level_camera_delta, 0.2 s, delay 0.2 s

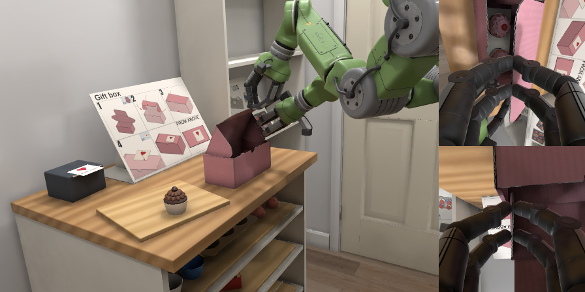R 118 286 1160, -66 56 50, -63 -4 -78, 1, tips 18 -7 147, 18 10 147, -18 8 146, -18 -8 147. L 88 191 1063, -42 86 28, -71 -50 49, 0, tips 19 5 146, 18 -4 146, -18 -4 146, -18 6 145. Base. Camera 414, -2 28 96, 100 6 0

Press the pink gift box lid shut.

R547490553494495463519t500487500i500512500m500512500r500489500 L501500501t500495498i500506497m500506498r500494497 B500500500
